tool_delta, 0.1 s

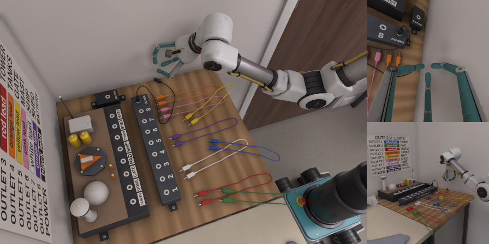R -49 698 640, -55 78 29, 4 -33 94, 20, tips 0 -17 199, 14 8 199, -14 8 200. Base. Camera 802, 4 86 51, 100 -5 0

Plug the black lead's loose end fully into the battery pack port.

R472485541499500504501t500500500i500500500m501500500 B500500500
